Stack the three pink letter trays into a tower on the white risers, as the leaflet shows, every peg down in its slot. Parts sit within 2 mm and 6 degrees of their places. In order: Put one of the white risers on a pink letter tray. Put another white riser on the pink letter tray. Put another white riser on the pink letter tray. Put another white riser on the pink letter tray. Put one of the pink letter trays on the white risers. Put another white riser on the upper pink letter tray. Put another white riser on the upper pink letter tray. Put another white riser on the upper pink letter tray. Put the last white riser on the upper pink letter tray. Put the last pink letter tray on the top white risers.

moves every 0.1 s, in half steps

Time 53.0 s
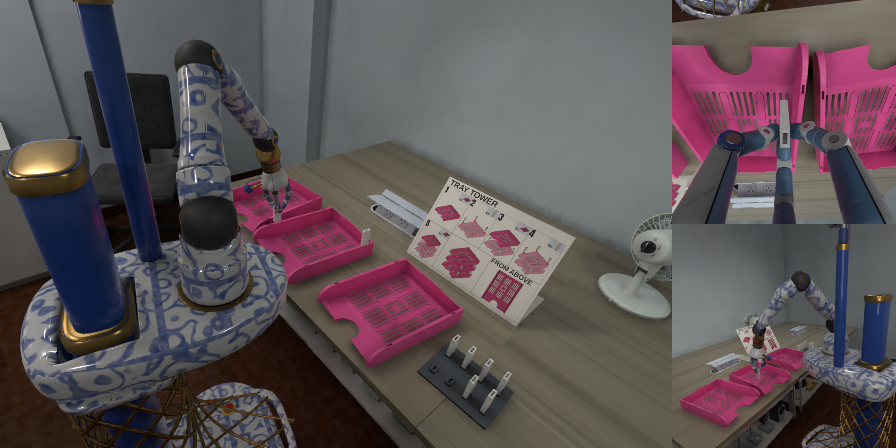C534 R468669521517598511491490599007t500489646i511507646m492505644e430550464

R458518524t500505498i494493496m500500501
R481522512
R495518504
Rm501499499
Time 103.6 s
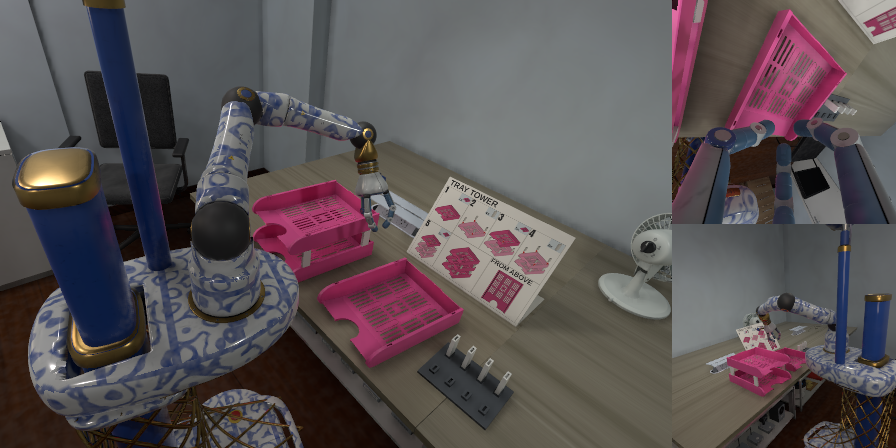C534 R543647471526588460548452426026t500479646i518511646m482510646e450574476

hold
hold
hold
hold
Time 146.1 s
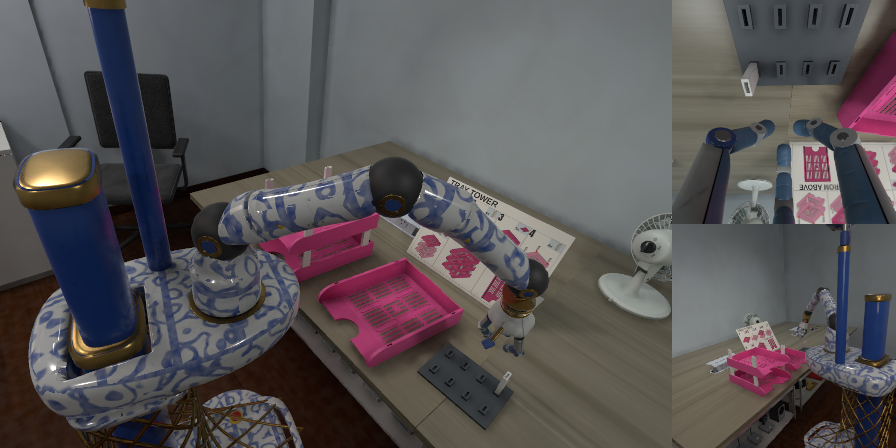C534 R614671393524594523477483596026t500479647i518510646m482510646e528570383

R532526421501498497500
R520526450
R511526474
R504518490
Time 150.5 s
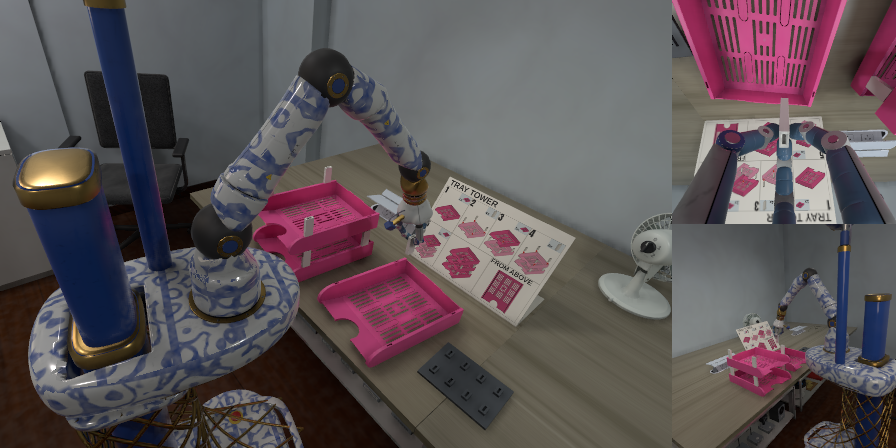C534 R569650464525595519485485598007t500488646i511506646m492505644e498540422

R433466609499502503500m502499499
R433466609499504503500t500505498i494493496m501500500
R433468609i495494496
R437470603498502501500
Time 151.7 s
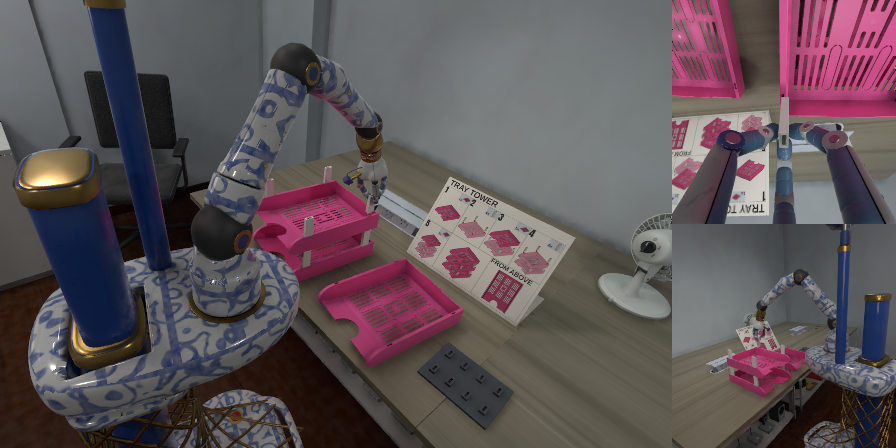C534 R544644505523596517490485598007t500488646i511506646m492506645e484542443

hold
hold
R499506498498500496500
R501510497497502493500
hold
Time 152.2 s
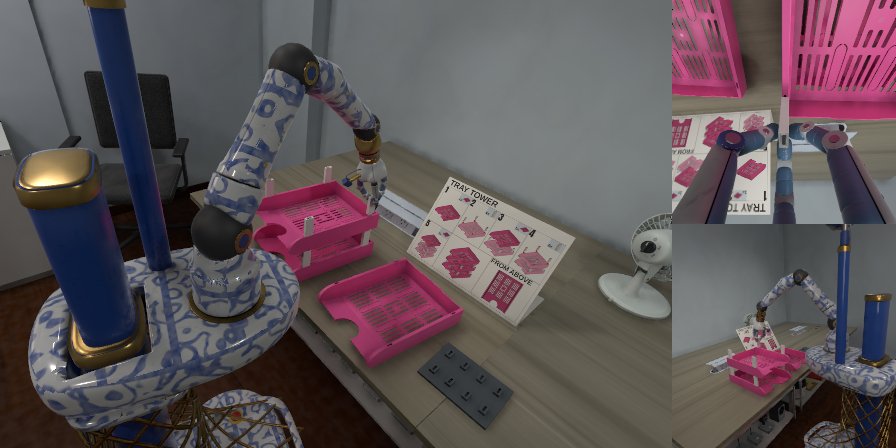C534 R544645505526595516490487599007t500488646i511506646m492506645e483542444

hold
R501500497499500498500
hold
hold
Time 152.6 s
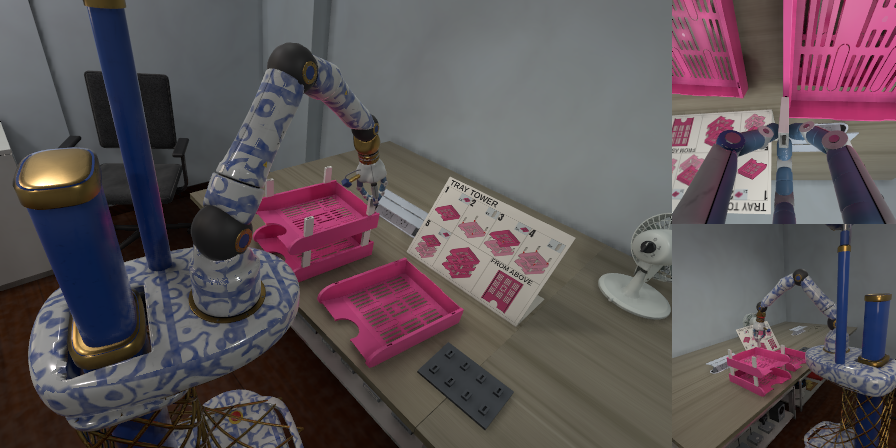C534 R544646505527595515490487599007t500488646i511506646m492506645e482542444

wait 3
R498502501
R498510501
R500516500
R500512500
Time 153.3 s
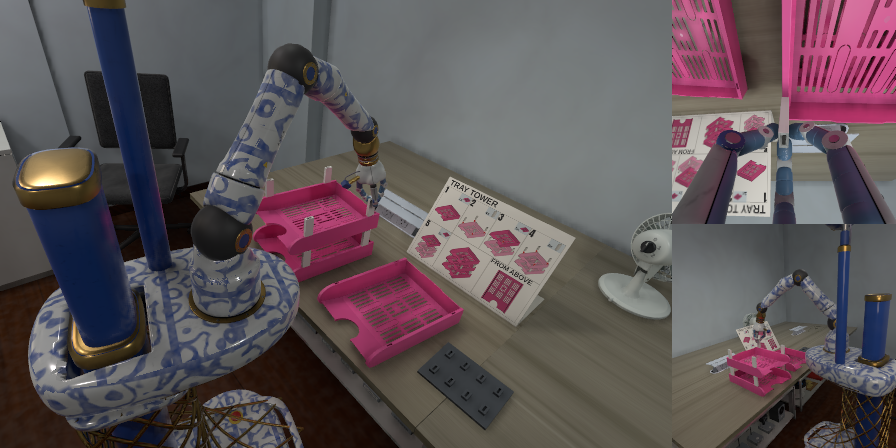C534 R544647505527595515490487599007t500488646i511506646m492506645e482543445

R500506500
hold
hold
Rt500504498i496495498m501499500
R500498500t500501499i499498499m500499500
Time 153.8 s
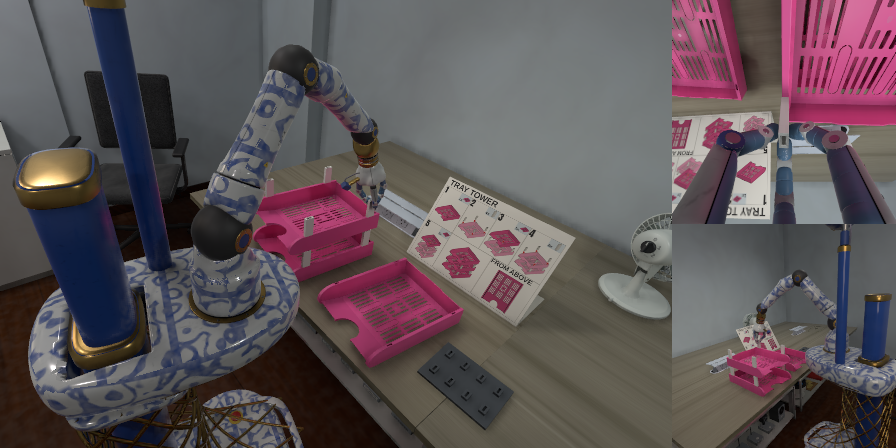C534 R544648505527595515490487599007t500488646i511507646m491506645e482543445

Rt500499500i501500500m499500500
Rt500499500i501501500m499501500
Rt500498500i502501500m498502500
Rt500498500m497502500
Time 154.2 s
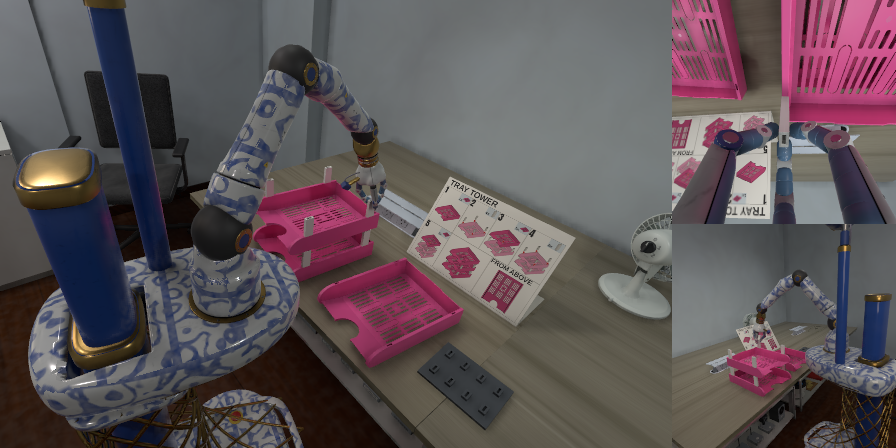C534 R544648505527595515490487599012t500485646i513508646m490506645e482543445

Rt500494500i505503500m494503500
R499492498t500494500m494503501
R499480498m494503501
R500460500i502501500
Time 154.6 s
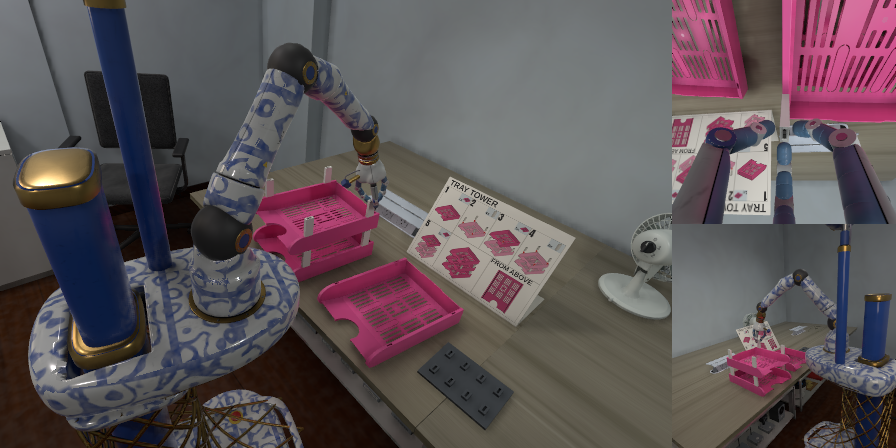C534 R544645505527595515490487599024t500479646i517510646m484510646e482543444

R500444500t500499500i502500500
R501444497t500494500i506503500m494503500
R504456490499498503500t500490500i509505500m491505500
R512474471502494504500
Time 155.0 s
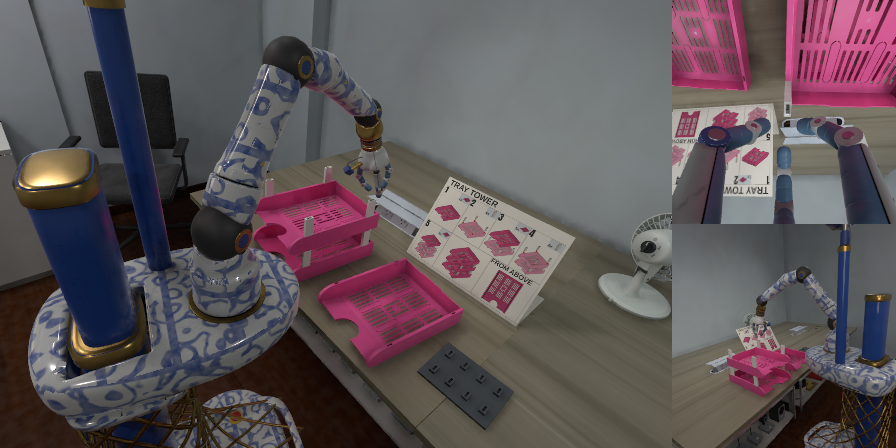C534 R545635504526595515489487599038t500472647i523513646m477513646e480539440

R521490448505490507500
R524502433508488508500
R525508431508488508500
R527522426508488508500
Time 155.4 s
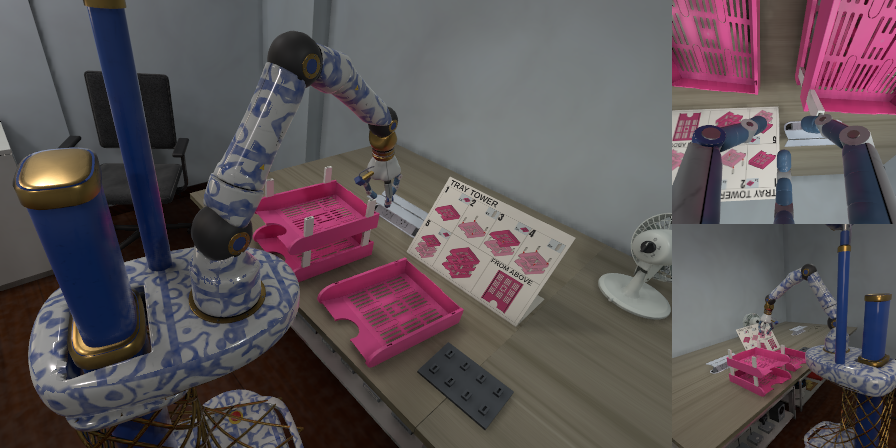C534 R549636490520595522482482597045t500469646i526515646m474515646e484536430

R530538418507486510500
R535550407507484512500
R538556399510482513500
R539558397510482513500
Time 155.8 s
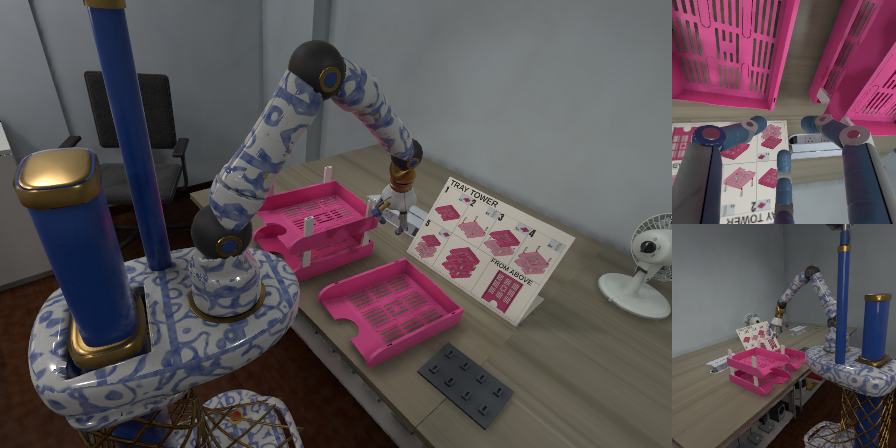C534 R555645473511595528473475593045t500469646i527515646m474515646e494537420

R539558397509482511500
R539560397509482511500e568536445
R538560395508482514500
R538560395508482514500
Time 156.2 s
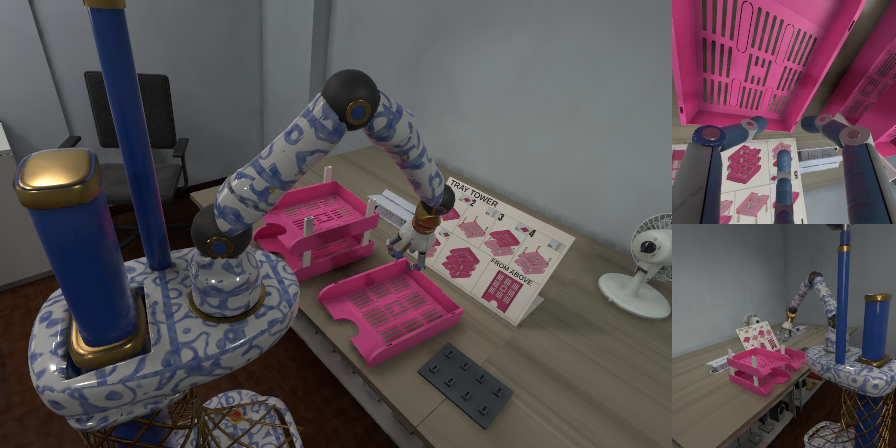C534 R563659448495593535463465586045t500469646i527515646m474515646e509544407

R539562397507482512500
R538560399507482512500
R537560402505482513500
R531554413505486511500
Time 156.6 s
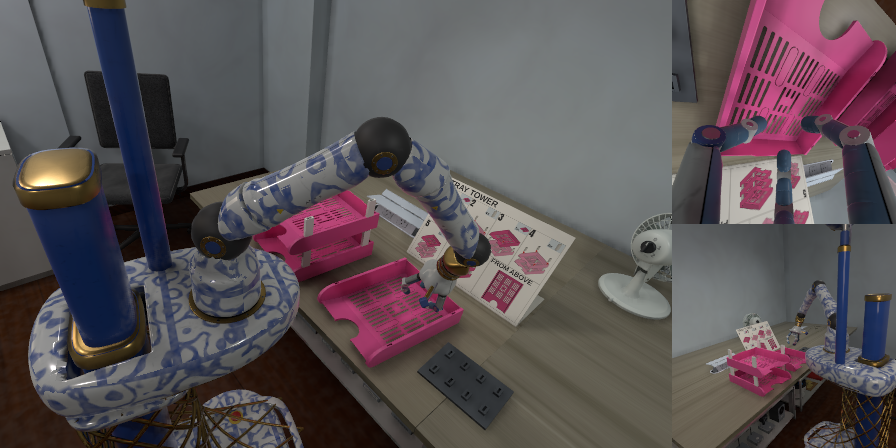C534 R570671430483591539457458580045t500469646i527515646m474515646e523558395

R524550429503488507500
R517542454502492504500
R510536476499496503500
R503522492
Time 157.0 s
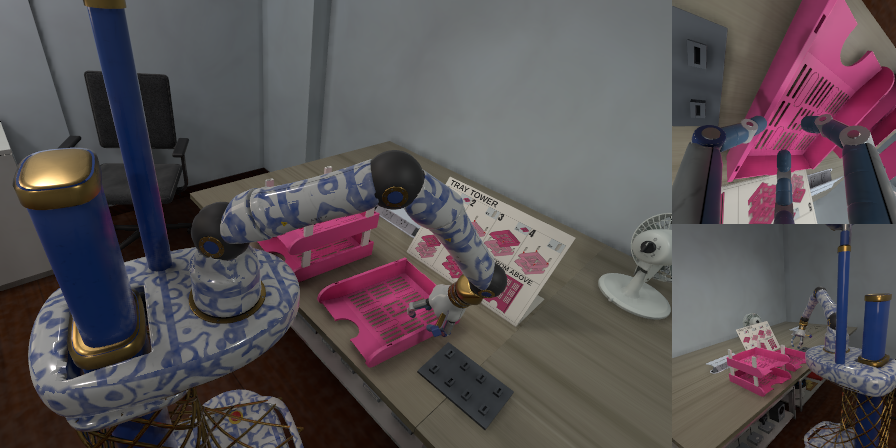C534 R573680419476589539454454576045t500469646i527515646m474515646e529569389

hold
R500502500
R500500500
hold
hold
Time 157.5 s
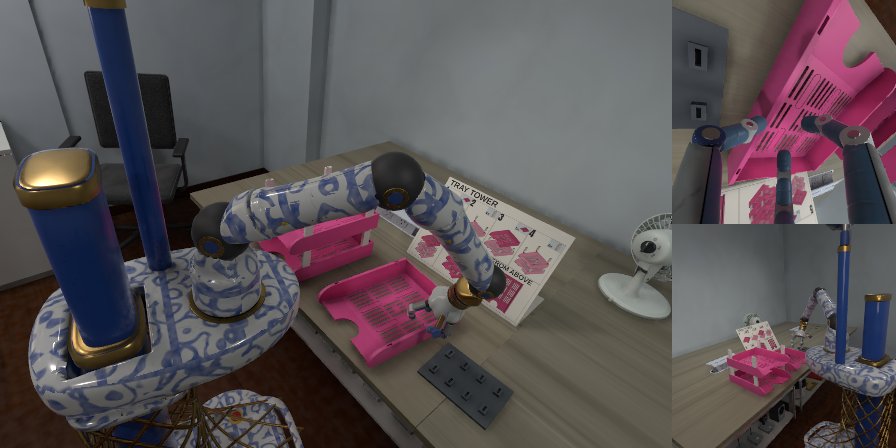C534 R573681419476589538454455576045t500469646i527515646m474515646e529570389

R503506501
R505510502
R505510502
R504510500
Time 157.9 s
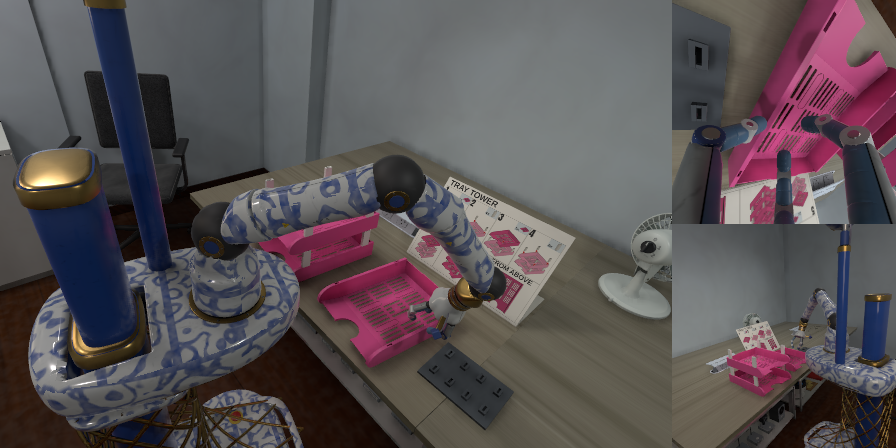C534 R574683419476589538454455576045t500469646i527515646m474515646e530571389

R502528499
R500548500
R500554500
R500546500500500500500
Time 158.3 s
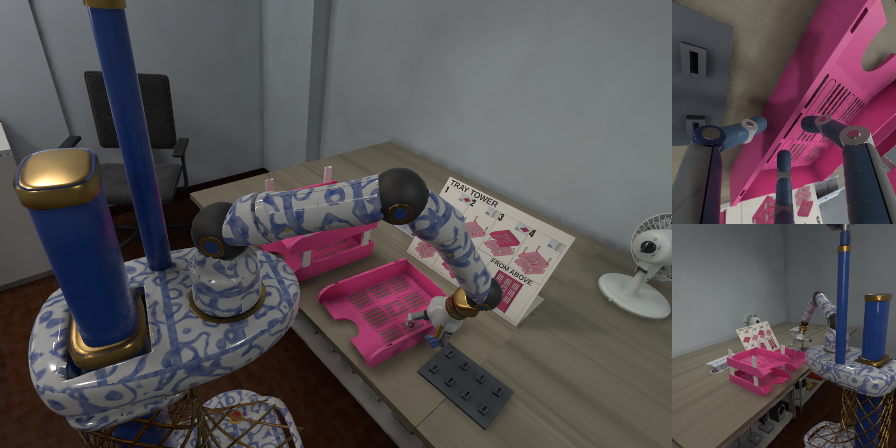C534 R575691419476589539454455576045t500469646i527515646m474515646e533577389

R500534500
R498520501
R498510501
hold
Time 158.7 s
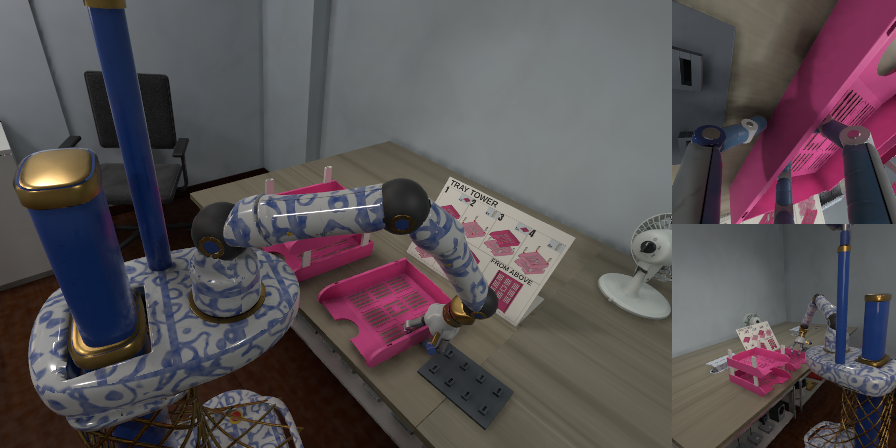C534 R574696419476589539454455576045t500469646i527515646m474515646e534581389

hold
Rt500503500i498499500m502499500
Rt500505500i496498500m504498500
hold
Rt500505500i496498500m504498500
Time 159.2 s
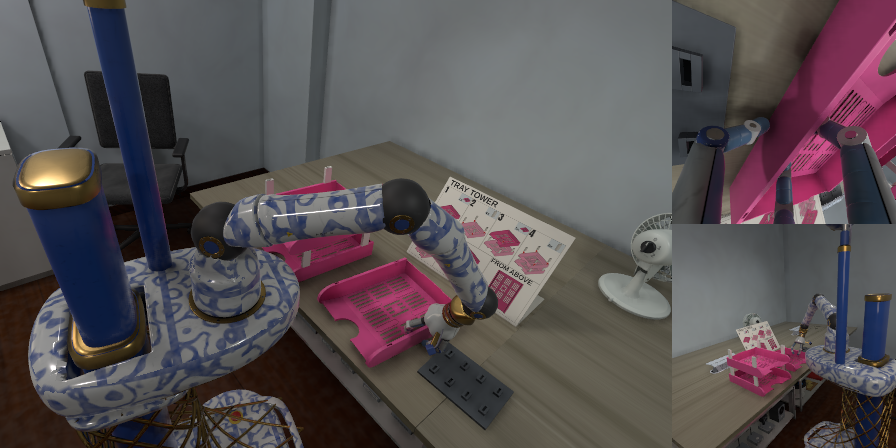C534 R574696419476589539454455576038t500473646i524514646m477514646e534581389

Rt500505500i496498500m504498500
Rt500505500m503498500
Rt500505500i496498500m504498500
Rt500499500i497498500m504498500
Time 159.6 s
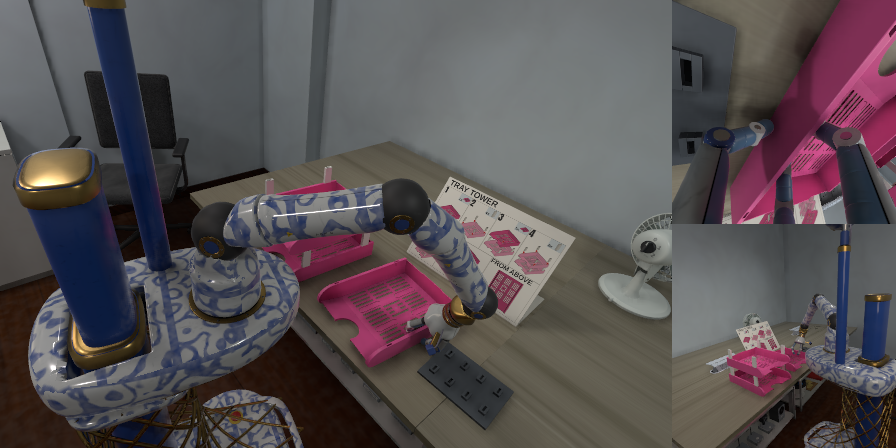C534 R575696419476589538454455576030t500478647i520512646m480512646e534581389

Rt500499500i497498500m504498500
Rt500498500i496498500m504498500
Ri496498500m504497500
Ri496498500m504497500
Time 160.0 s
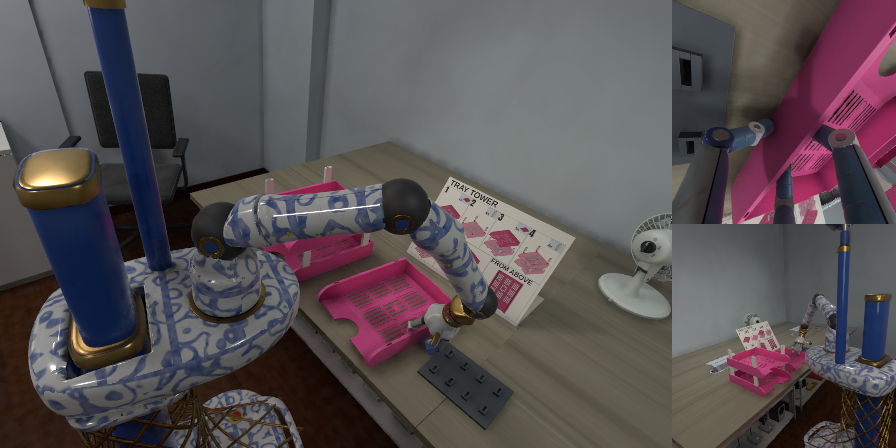C534 R574696419476589539454455576023t500477647i516509646m485509646e534581389

Ri496498500m504497500
Ri496497500m504497500
Ri496497500m504497500
Ri496497500m505497500
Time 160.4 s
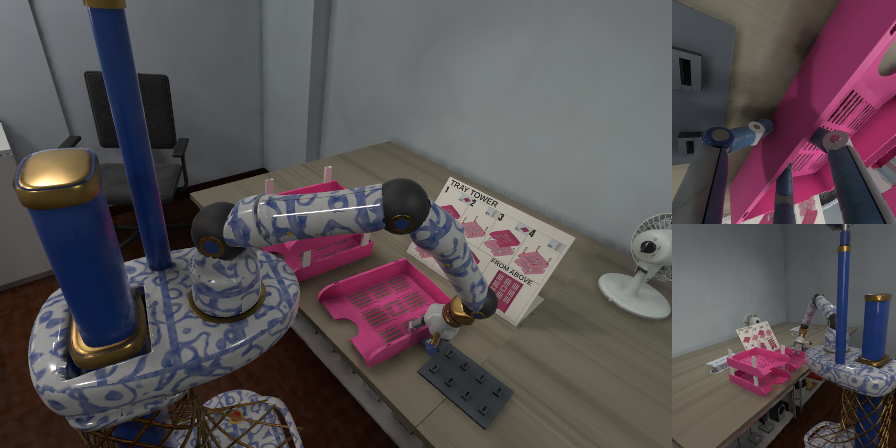C534 R574696419476589538454455576018t500477647i512507647m489507647e534581389

Ri496497500m505497500
Ri495497500m505496500
Ri495497500m506496499
Ri495496500
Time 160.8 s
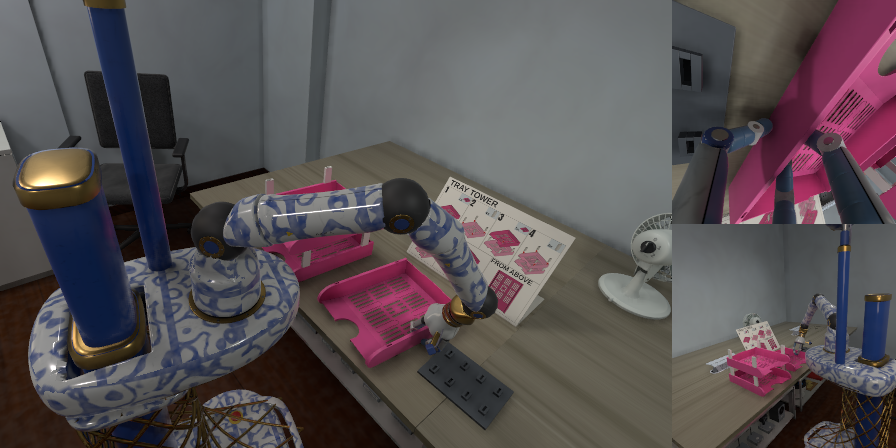C534 R574696419476589538454455576012t500476647i508505648m493505648e534581389

Rt500507497i492495495m509494494
hold
Rt500509497i492495494m509494494
Rt500508498m508495495
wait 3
R500494500
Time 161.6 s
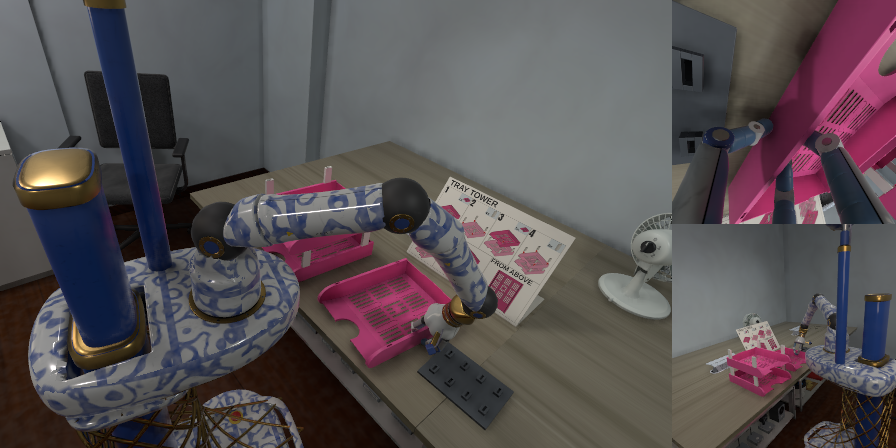C534 R575696419477589538454455577009t500477647i506504647m494504647e534581389

R500488500
R500474500
R499462498e492474506
R499448498
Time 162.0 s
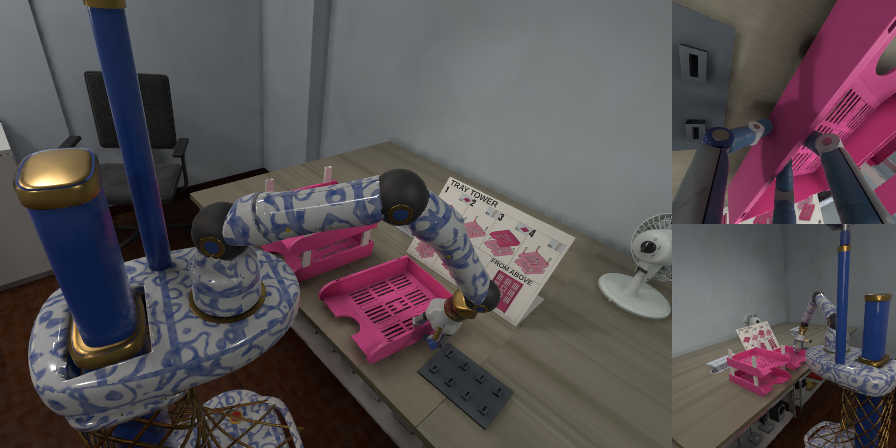C534 R575690419477590538454456577009t500476647i506504647m494504647e533577390

R500442500
R500444500
R500454500
R500470500
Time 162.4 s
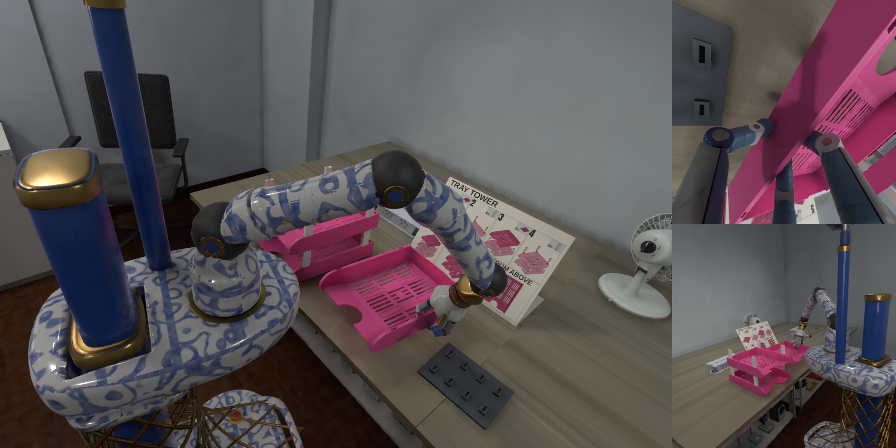C534 R575680419477590538454456577009t500476647i506504647m494504647e530570390

R500484500
R500492500
hold
R500498500503500503500
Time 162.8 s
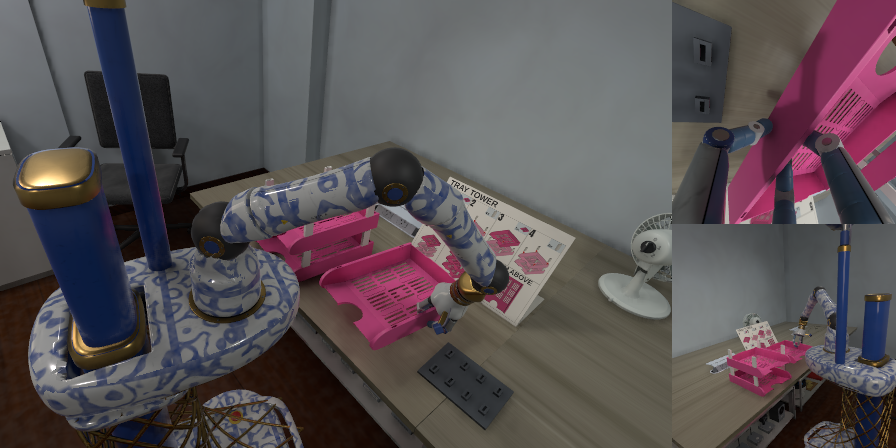C534 R575679419477590538454456577009t500476647i506504647m494504647e529568390

hold
hold
R499470498
R499440498
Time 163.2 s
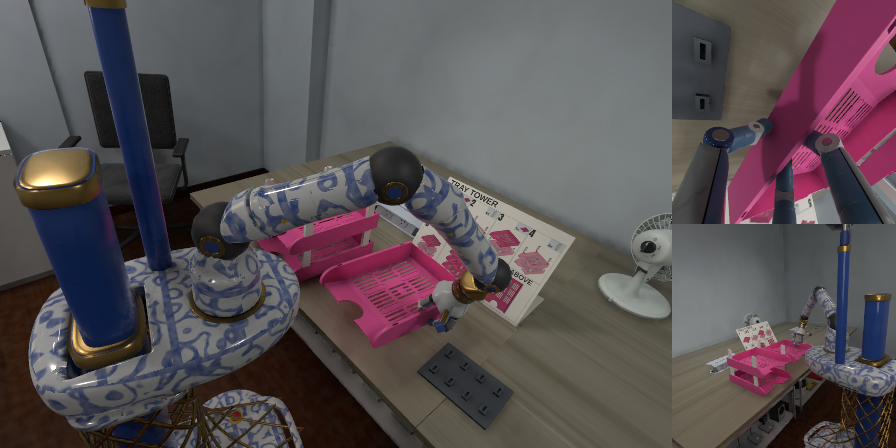C534 R575677419476589538454455576010t500476647i506504647m494504647e529568390

R498414501
R500398500
R500388500
R500386500
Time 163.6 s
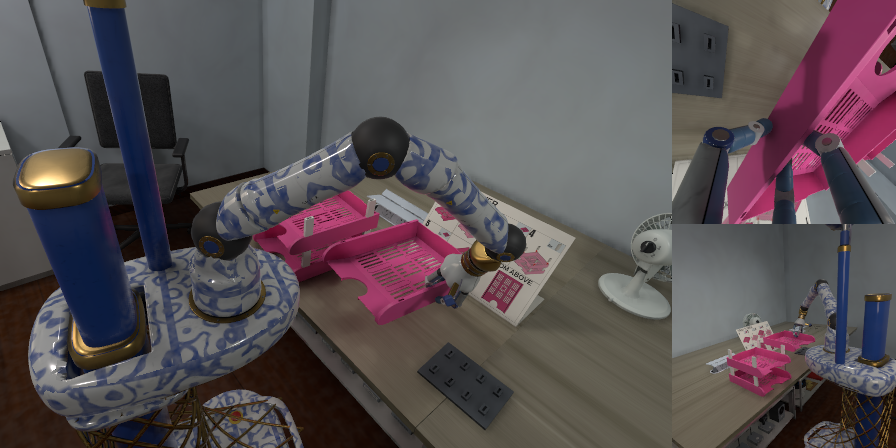C534 R574654419477589538454455577010t500476647i506504647m494504647e521557390

R501390502
R499396503
R492412508
R485428515503498503500
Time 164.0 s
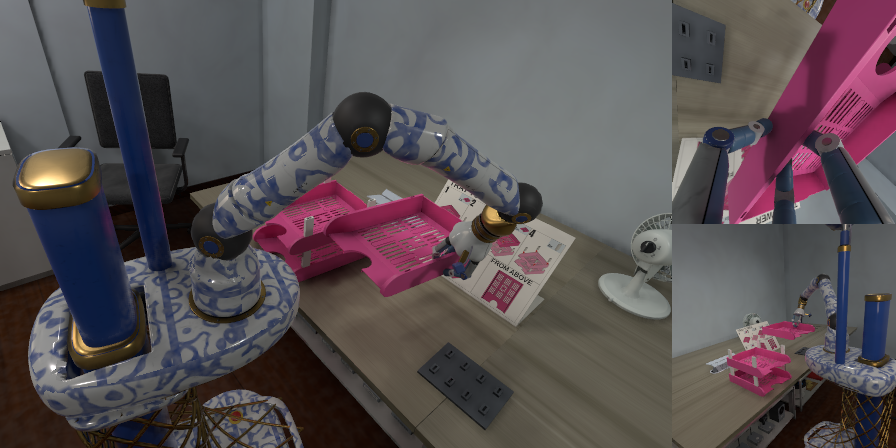C534 R574633420477589538454455577010t500476647i506504647m494504647e514548391

R478448529
R470466541
R459482552501498502500e470474526
R452490557
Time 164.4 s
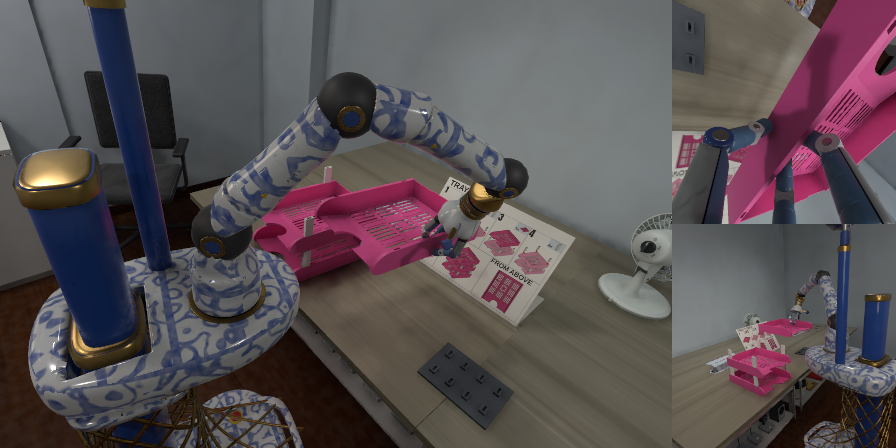C534 R566627429476589538453455576010t500476647i506504647m494504647e508542395

R443494570503498501500
R436496579
R430498586503498503500
R429498589
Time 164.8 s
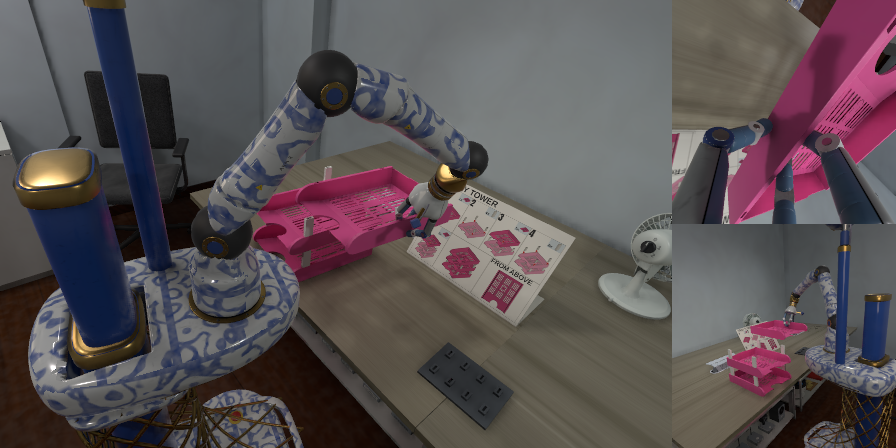C534 R553627446475589539453454575010t500476647i506504647m494504647e500537401

R428498587
R430496586503498501500
R431496588503496501500
R431496588
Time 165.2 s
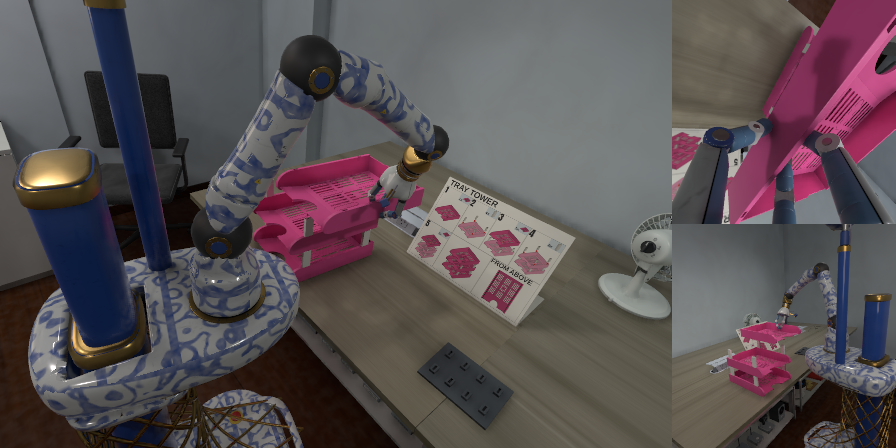C534 R538627465475589538451454574010t500476647i506504647m494504647e492533406

R428496587503498503500
R431498583
R437500577
R446500566503498501500
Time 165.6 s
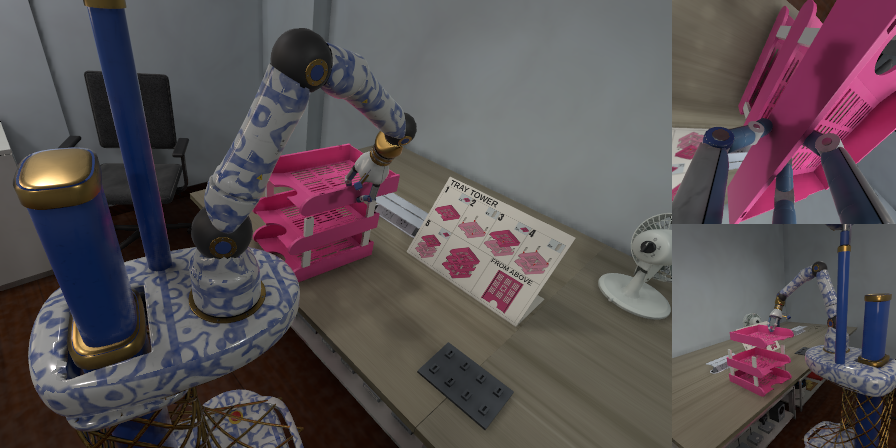C534 R524627483474589539451454574010t500476647i506504647m494504647e488532411

R455502554
R467506540
R480512524
R491516510
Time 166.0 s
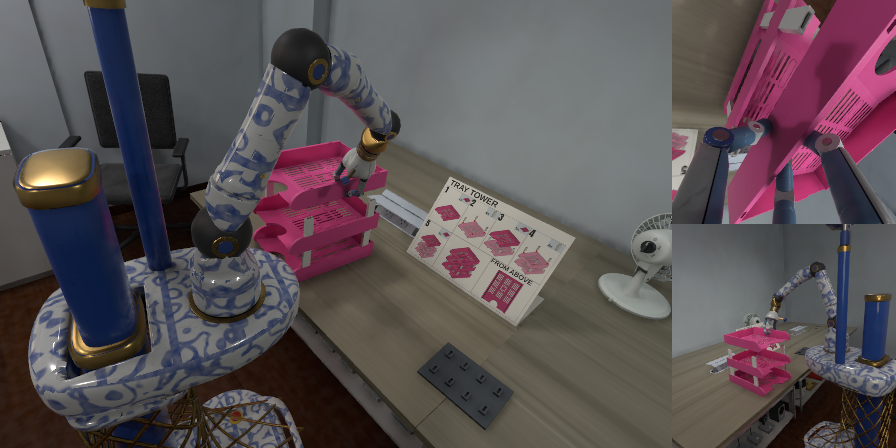C534 R518630490474589538450454573010t500476647i506504647m494504647e488532414

R499510503
hold
hold
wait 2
R500504500
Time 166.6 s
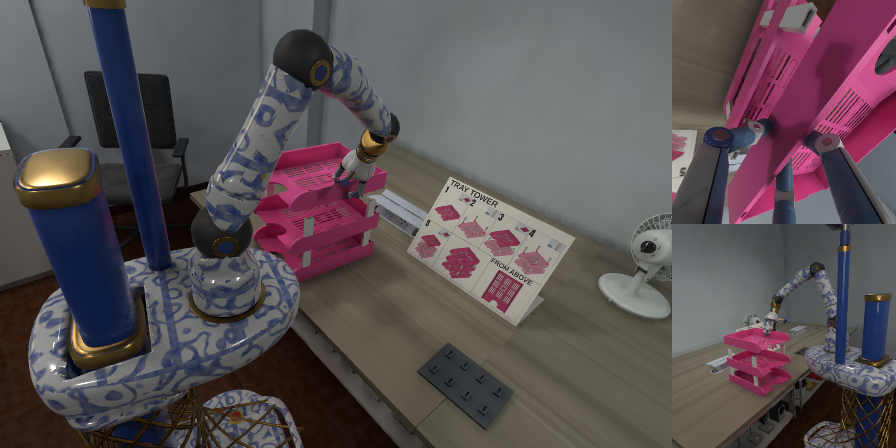C534 R518631490474588539450453573010t500476647i506504647m494504647e488533415

R500512500
R499518498502500504500
R501522497
R502520499
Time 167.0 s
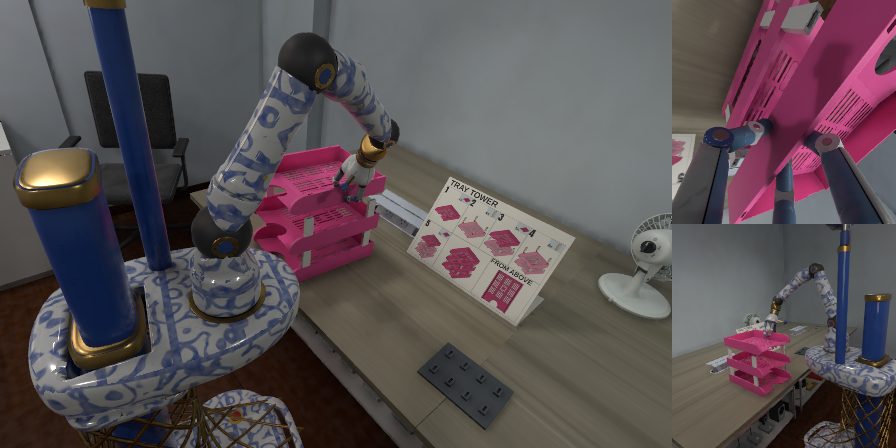C534 R518634490473588539451453573010t500476647i506504647m494504647e491534415

R502514499
R499506498
hold
R500498500
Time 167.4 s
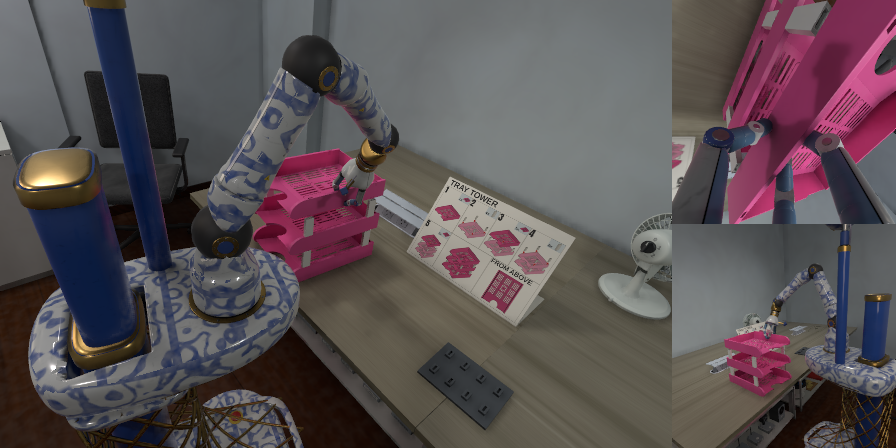C534 R518637490473588539451453573010t500476647i506504647m494504647e492534416

hold
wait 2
R502500499
R502502499
R502506499
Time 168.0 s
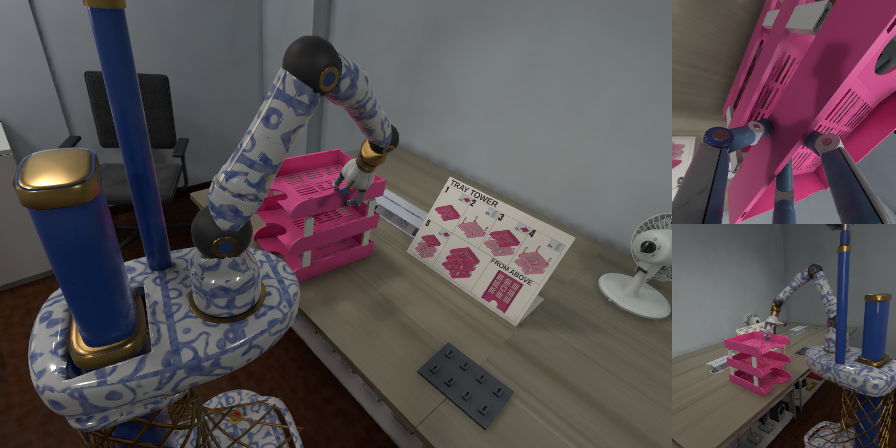C534 R518637490473588539451453573010t500476647i506504647m494504647e492535416

R500508500500500500500
R500506500
R500504500
hold
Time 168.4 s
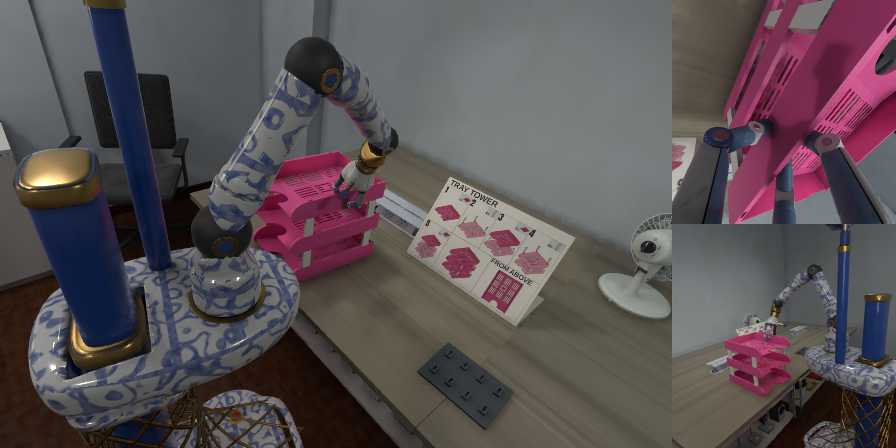C534 R519639490473589538450454573010t500476647i506504647m494504647e493535417

hold
hold
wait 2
R497498499501502502500
R496498500
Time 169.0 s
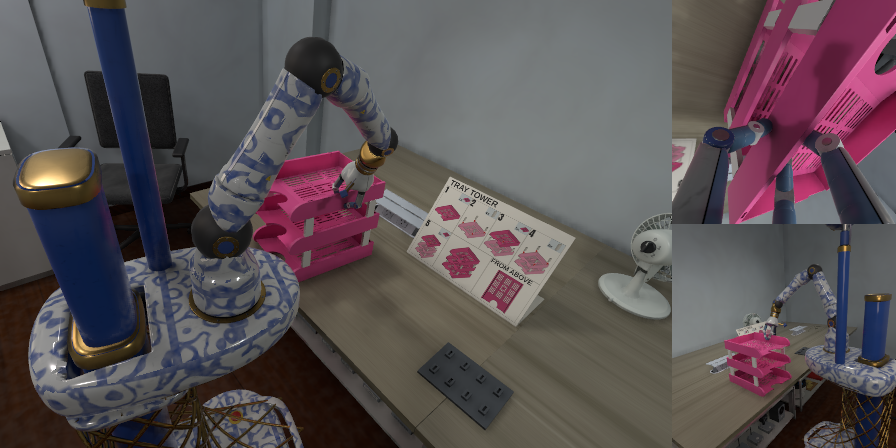C534 R518639490473588538451453574010t500476647i506504647m494504647e493535416

hold
hold
hold
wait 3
R500500500502498499500
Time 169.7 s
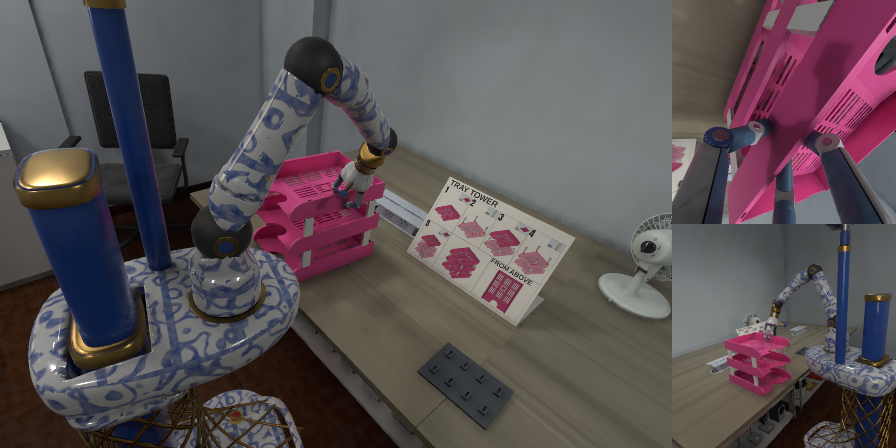C534 R518639490474588538451453574010t500476647i506504647m494504647e493535416

hold
R499498498501498502500
hold
hold
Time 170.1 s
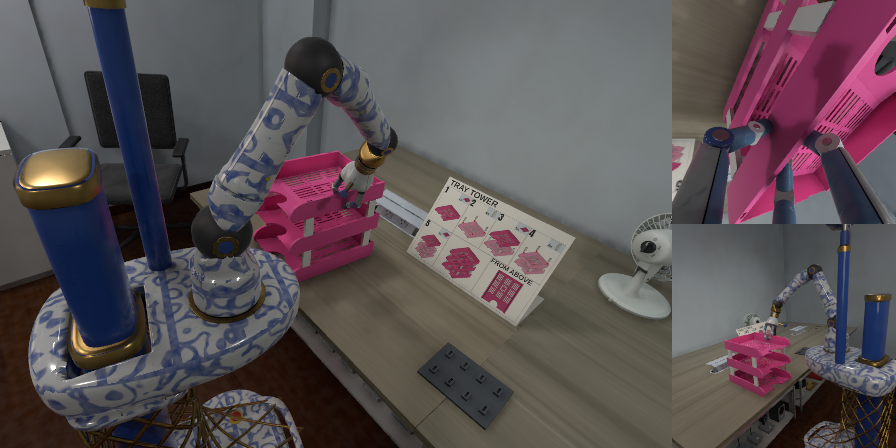C534 R518639490473589538450454573010t500476647i506504647m494504647e493535417

hold
R500498500500500500500t500507497i495497496m505496496
Rt500501498i505503499m495502499
Rt500495499i516509500m483509500
Rt500493500i520511501m479511501
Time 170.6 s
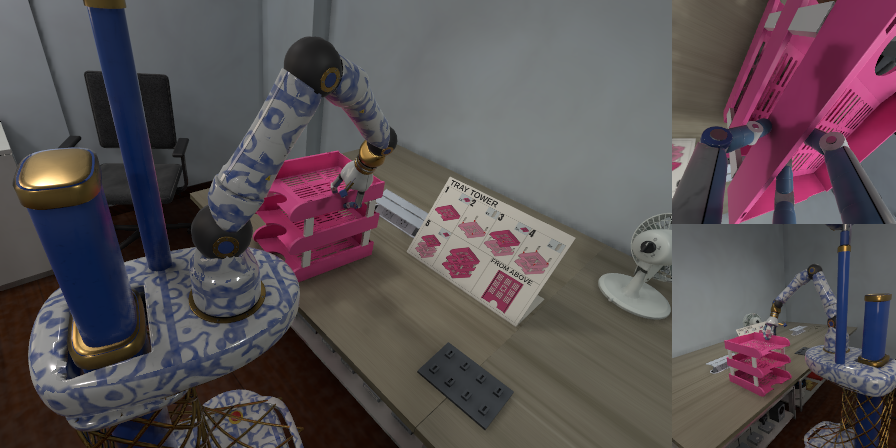C534 R518639490473589537450454573013t500476646i508506646m493505646e493535417

Rt500493501m482510501
Ri509505500m491505500
Rt500499500
hold
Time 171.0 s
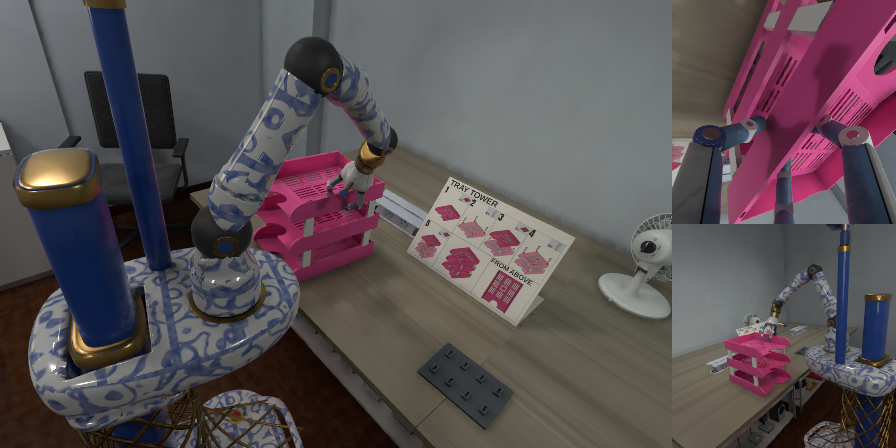C534 R518639490473589538450454573046t500469647i527516647m473515647e493535417

R500498500
R500488500
R500474500
R500454500
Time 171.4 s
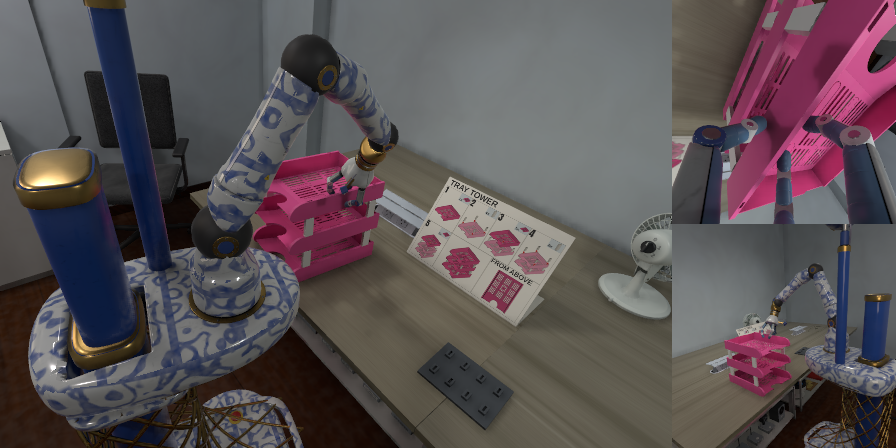C534 R518635490473589538450454573046t500469647i527516646m473515647e491534416

R501436497t500497500i502501500m497501500
R504426483t500493500i506503500m494504500
R505424465
R509430440
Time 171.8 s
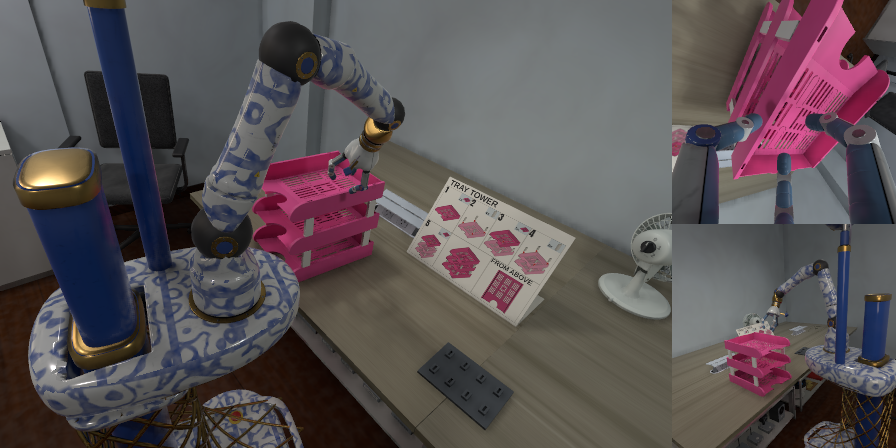C534 R519619485474589538450454573058t500463647i532518647m468519647e483530412

R512440421m498501500
R513456417
R511472428500498500500
R506486458
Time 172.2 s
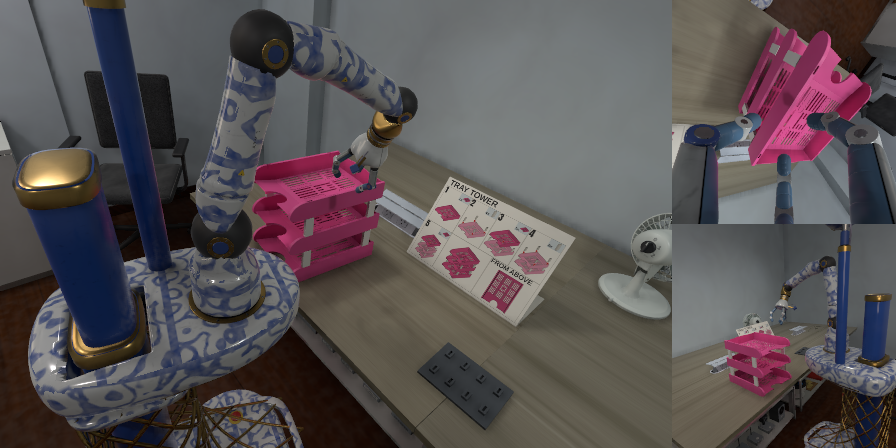C534 R521611469474589539450454573060t500462647i533519647m467519647e474526406

hold
hold
hold
hold
